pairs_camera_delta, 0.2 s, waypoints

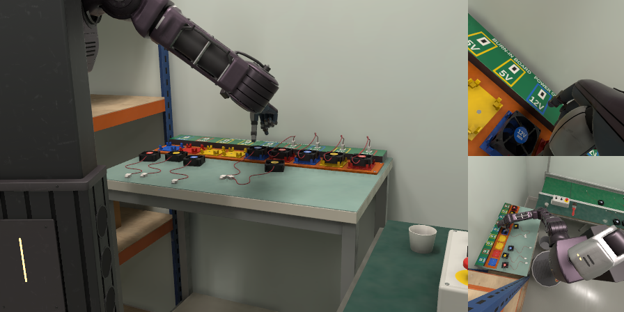R 76 -59 1438, 3 97 26, 42 -25 87, 60, tips 13 -10 103, 13 87 104, 5 36 63, -8 34 55, -18 33 50. Base. Camera 379, -3 -97 -25

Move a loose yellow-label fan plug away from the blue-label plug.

position x=-1 y=+0 z=-2 rotation rx=+0.0 ry=-1.0 rz=-0.2 grip=-1 thumb thumb_x=+0 thumb_y=+3 thumb_z=+0 index index_x=+0 index_y=-2 index_z=+0 middle middle_x=+0 middle_y=+0 middle_z=+0 ring ring_x=+0 ring_y=+0 ring_z=+0 little little_x=+0 little_y=+0 little_z=+0 | base forward=+0 left=+0 turn_left=+0.0
